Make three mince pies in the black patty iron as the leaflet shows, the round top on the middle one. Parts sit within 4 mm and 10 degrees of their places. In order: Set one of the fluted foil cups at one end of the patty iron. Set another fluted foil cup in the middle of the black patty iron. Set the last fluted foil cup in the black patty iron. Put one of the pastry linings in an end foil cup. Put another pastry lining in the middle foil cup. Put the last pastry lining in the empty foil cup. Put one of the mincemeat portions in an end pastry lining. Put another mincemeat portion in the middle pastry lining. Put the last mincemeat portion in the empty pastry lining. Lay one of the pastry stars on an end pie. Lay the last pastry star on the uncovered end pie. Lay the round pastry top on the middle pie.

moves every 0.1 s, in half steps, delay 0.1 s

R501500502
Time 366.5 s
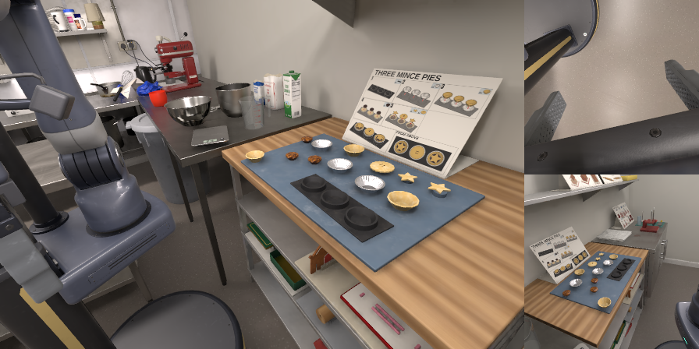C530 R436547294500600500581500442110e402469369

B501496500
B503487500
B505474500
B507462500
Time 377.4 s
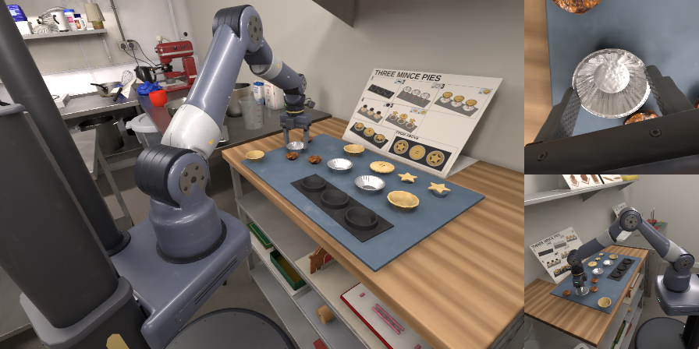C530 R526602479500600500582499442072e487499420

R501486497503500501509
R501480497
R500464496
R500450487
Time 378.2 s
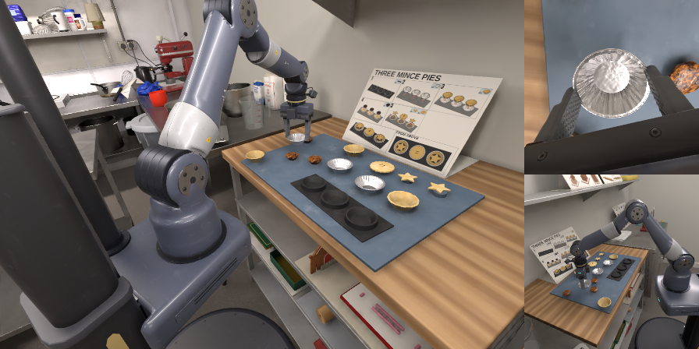C530 R527591471500600501581501442072e484490411

R509498395
R506500394
R506498392
R507498391
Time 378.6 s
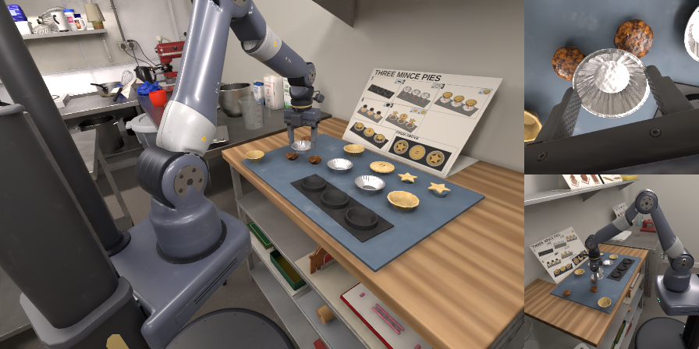C530 R528590445500600501582501442072e482480394

R507498391
R507500396
R508500402
R507498413
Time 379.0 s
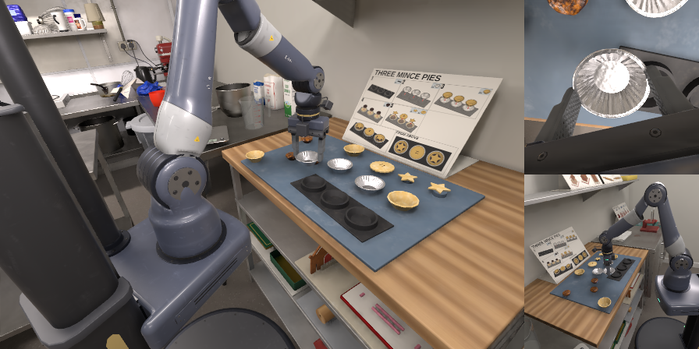C530 R530590422500600501582501442072e479475383

R505498434
R503500459
R502500479
hold
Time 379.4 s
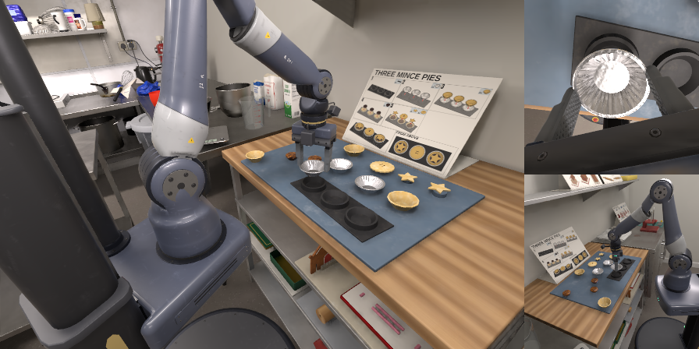C530 R530590410500600501582500442072e478473378

hold
hold
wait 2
R499500503
hold
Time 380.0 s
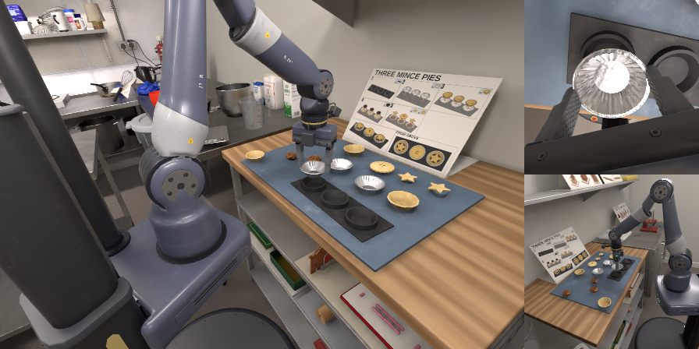C530 R530590410500600501581500442072e478473378

hold
hold
R502508504
R503520507
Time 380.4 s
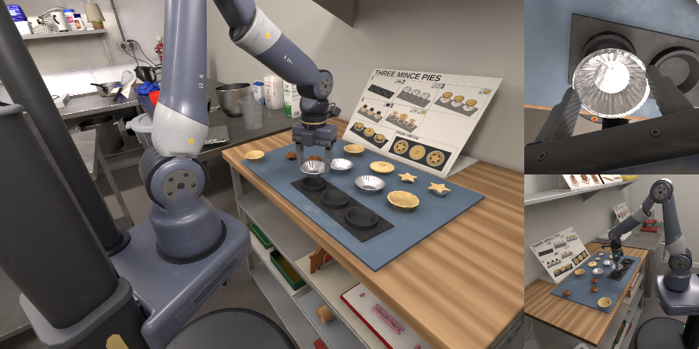C530 R530590410500600501581500442072e478474379

R502534508
R500540504
R500536500
R500524500
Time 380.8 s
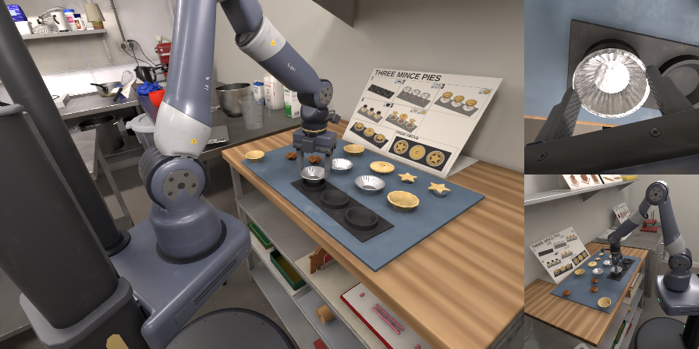C530 R531597412500600501581500442072e482476382

R500514500
R499508498
R499504498
R499502498498500501510
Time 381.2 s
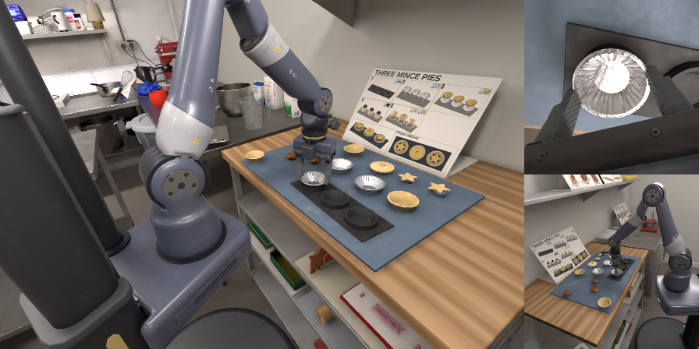C530 R531601412500600501581500442072e485477383

R500500500498500501509
R500500500
hold
hold
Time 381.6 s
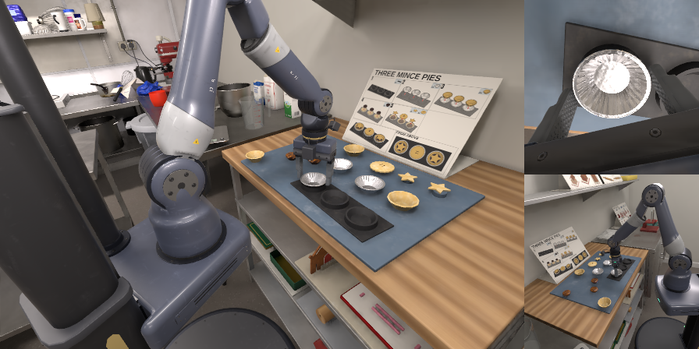C530 R531601412500600500581500442081e485478384

hold
R499492498
R500482500
R501466502
R507452506
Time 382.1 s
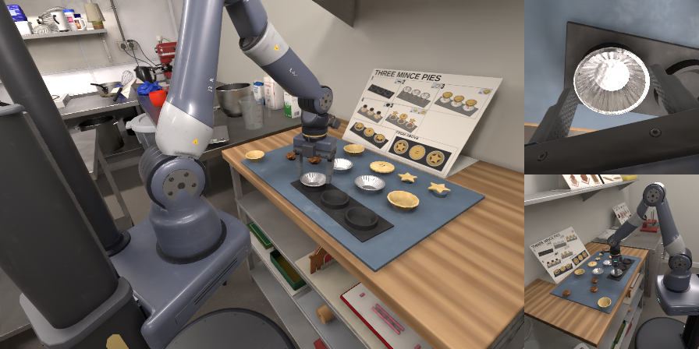C530 R531597412500600500581500442081e483476382

R529454524
R553466544
R570482558
R574494561
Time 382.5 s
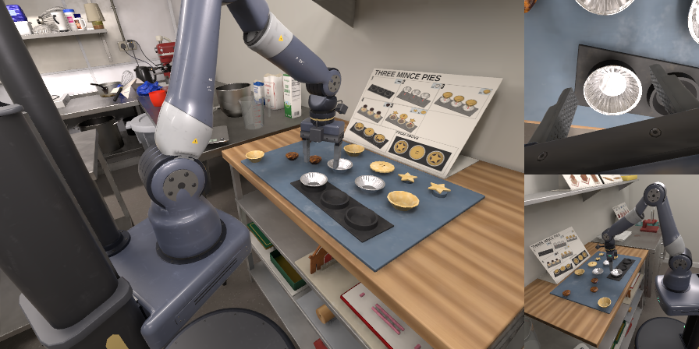C530 R539590418500600500581500442081e483477383

R568500557
R561500551502502499500
R545500536
R528500522
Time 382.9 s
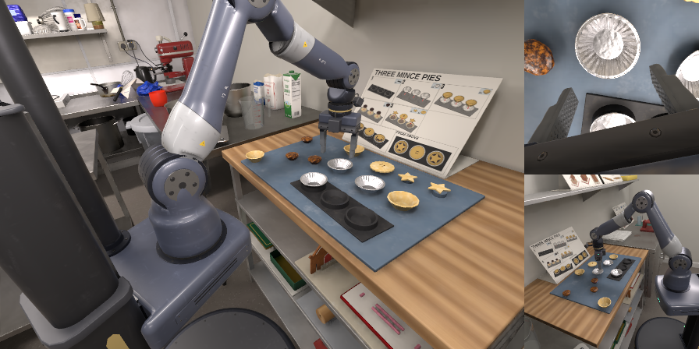C530 R555590431499600500581500441081e495486392

R511500510
hold
R499498498
hold
hold
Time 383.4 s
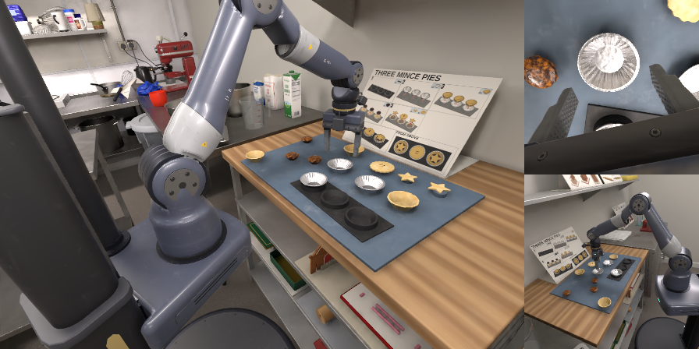C530 R556590432500600500581500441081e496487393

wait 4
R498508501
R499522503
R501538506
R501546506
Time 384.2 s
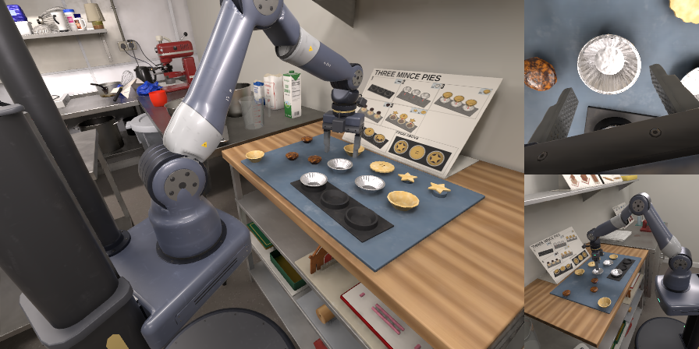C530 R556593433500600500581500441081e498489394

R502542504
R500528500
R499516498
R499508498
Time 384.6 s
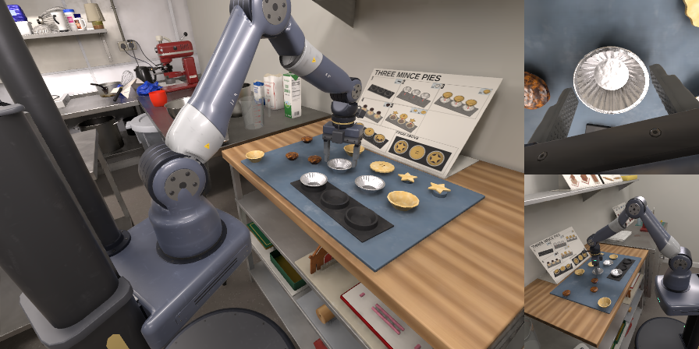C530 R557601434500600500581500441081e501491396

hold
hold
R499498498500500500497
R499498498500500500496
